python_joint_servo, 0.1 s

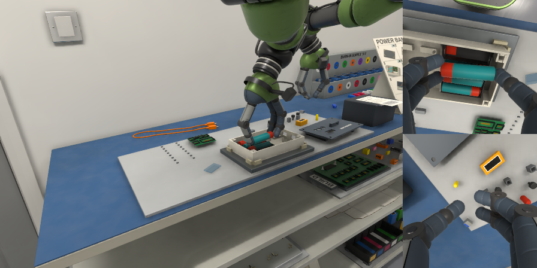R joints 8 8 76 -38 -98 -72, 476 -343 105, 0 0 -100, 44 90 0, 12, tips 0 -15 145, 12 14 146, -12 14 146. L joints -49 3 79 -25 -111 -40, 340 -10 77, 2 -4 -100, -7 100 -4, 59, tips 0 37 145, 12 -39 147, -12 -40 146. Torso joints 841. Base. Camera -102 370 308, 84 -41 -36, -46 -89 -7
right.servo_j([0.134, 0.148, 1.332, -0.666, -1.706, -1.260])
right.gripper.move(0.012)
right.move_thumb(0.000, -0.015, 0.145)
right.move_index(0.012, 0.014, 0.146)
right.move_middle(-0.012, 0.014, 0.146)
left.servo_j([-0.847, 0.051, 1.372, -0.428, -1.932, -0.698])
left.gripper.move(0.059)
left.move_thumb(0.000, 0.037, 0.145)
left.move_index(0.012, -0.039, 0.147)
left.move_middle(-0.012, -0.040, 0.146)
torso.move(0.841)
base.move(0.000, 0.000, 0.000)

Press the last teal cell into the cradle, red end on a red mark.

right.move_thumb(0.000, -0.016, 0.146)
left.servo_j([-0.863, 0.065, 1.339, -0.446, -1.919, -0.745])
left.gripper.move(0.045)
left.move_thumb(0.000, 0.028, 0.144)
left.move_index(0.012, -0.032, 0.146)
left.move_middle(-0.012, -0.031, 0.146)
